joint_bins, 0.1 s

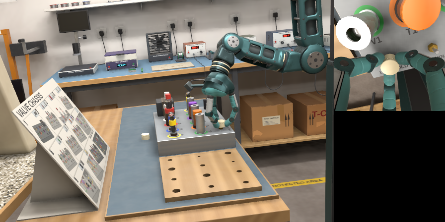R joints -1 -12 125 25 -81 141, 350 50 83, 1 -1 -100, -74 -68 0, 20, tips 0 -17 151, 16 9 152, -17 10 152. Torso joints 792. Base. Camera 550 1198 452, -3 -96 -26, -99 6 -10

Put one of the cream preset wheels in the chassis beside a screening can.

128 128 127 128 129 128 9 128 128 128 128 128 128 128 128 128 128 128 128 128
